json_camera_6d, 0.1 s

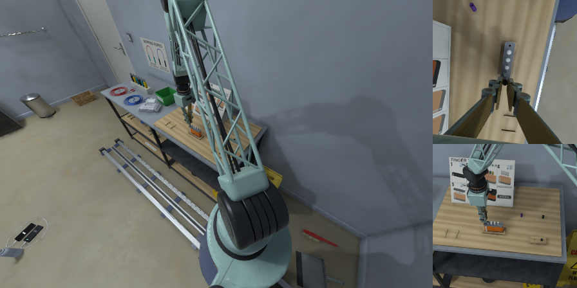R -210 -180 1116, 0 66 75, -61 60 -52, 12. Base. Camera 860, 0 -66 -75
{"arm": {"position": [-0.210, -0.180, 1.116], "rotation": [0.796, 0.457, -0.398, -0.606, 0.600, -0.523], "gripper": 0.012}, "base": [0.000, 0.000, 0.000]}

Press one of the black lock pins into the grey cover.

{"arm": {"position": [-0.210, -0.174, 1.122], "rotation": [0.796, 0.457, -0.398, -0.606, 0.600, -0.522], "gripper": 0.000}, "base": [0.000, 0.000, 0.000]}
